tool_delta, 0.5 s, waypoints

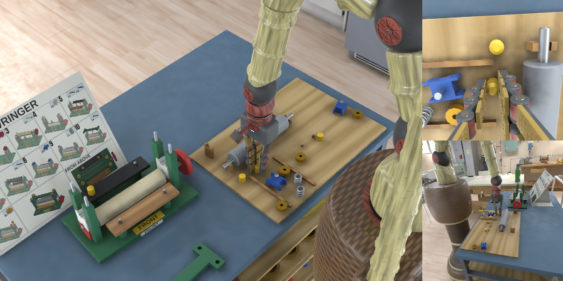R 84 1215 1091, 0 100 0, -70 0 72, 16. Base. Camera 2110, -3 71 70, 100 4 0

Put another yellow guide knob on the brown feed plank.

R507502473500500500493 B500500500
